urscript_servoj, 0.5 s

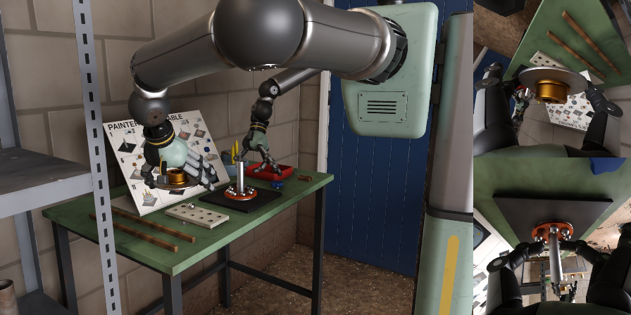R joints 95 53 -118 110 -40 14 -31, 479 -143 74, -2 54 -84, -100 3 4, 23, tips 0 -21 129, 23 103 129, 0 19 131, -23 102 129. L joints 115 82 -122 116 -52 21 -27, 469 297 168, 17 -56 -81, 92 38 -7, 98, tips 0 59 145, 23 -82 144, 0 -57 147, -23 -82 144. Torso joints 758. Base. Camera -15 979 425, 42 -87 -24, -90 -43 -1
servoj([1.6511, 0.9326, -2.0587, 1.9182, -0.6954, 0.2428, -0.5396]) # right
rq_move(209) # right
set_thumb([0.000, -0.021, 0.129]) # right
set_index([0.023, 0.103, 0.129]) # right
set_middle([0.000, 0.019, 0.131]) # right
set_ring([-0.023, 0.102, 0.129]) # right
servoj([1.9985, 1.4268, -2.1337, 2.0313, -0.9123, 0.3712, -0.4767]) # left
rq_move(56) # left
set_thumb([0.000, 0.059, 0.145]) # left
set_index([0.023, -0.082, 0.144]) # left
set_middle([0.000, -0.057, 0.147]) # left
set_ring([-0.023, -0.082, 0.144]) # left
set_torso([0.758])
set_base([0.000, 0.000, 0.0000])

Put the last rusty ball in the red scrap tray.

servoj([1.7118, 0.6086, -2.1779, 1.5287, -0.7998, 0.6623, -1.0463]) # right
set_index([0.023, 0.102, 0.129]) # right
set_middle([0.000, 0.020, 0.131]) # right
set_ring([-0.023, 0.103, 0.129]) # right
servoj([1.9984, 1.4302, -2.1340, 2.0332, -0.9122, 0.3701, -0.4788]) # left
rq_move(85) # left
set_thumb([0.000, 0.036, 0.146]) # left
set_index([0.023, -0.083, 0.143]) # left
set_middle([0.000, -0.021, 0.144]) # left
set_ring([-0.023, -0.083, 0.143]) # left
set_torso([0.760])
set_base([0.000, 0.000, 0.0001])
